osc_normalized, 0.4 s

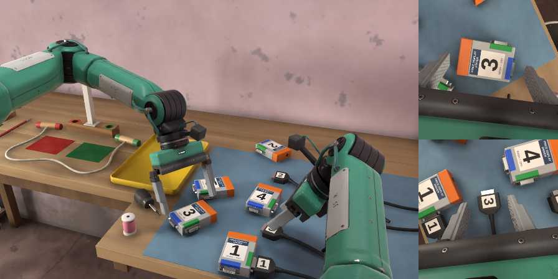R 646 28 57, -32 48 -82, 83 56 1, 57. L 491 156 56, 8 -44 -89, -98 -18 0, 110. Camera 270 -464 544, 35 81 -46, 92 -40 0

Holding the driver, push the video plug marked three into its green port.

[-0.007, -0.004, -0.156, 0.000, 0.000, 0.000, -0.03, -0.002, 0.008, -0.152, -0.002, 0.002, -0.004, -1.00]
